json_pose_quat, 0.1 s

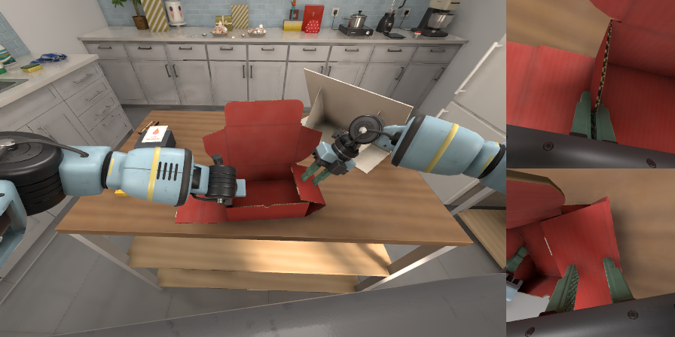R 509 -233 89, 4 47 -88, -6 -88 -47, 35. L 531 29 23, 50 -2 -87, -5 -100 0, 3. Base. Head -7 46. Camera 148 -8 533, 69 -8 -72, -11 -99 0
{"right": {"position": [0.509, -0.233, 0.089], "rotation": [0.244, -0.969, 0.035, -0.013], "gripper": 0.035}, "left": {"position": [0.531, 0.029, 0.023], "rotation": [0.004, 0.966, -0.023, 0.258], "gripper": 0.003}, "base": [0.000, 0.000, 0.000], "head": [-0.115, 0.804]}

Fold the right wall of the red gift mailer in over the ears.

{"right": {"position": [0.506, -0.235, 0.083], "rotation": [0.168, -0.985, 0.032, -0.006]}, "left": {"position": [0.531, 0.025, 0.020], "rotation": [0.006, 0.966, -0.027, 0.257], "gripper": 0.000}, "base": [0.000, 0.000, -0.001]}
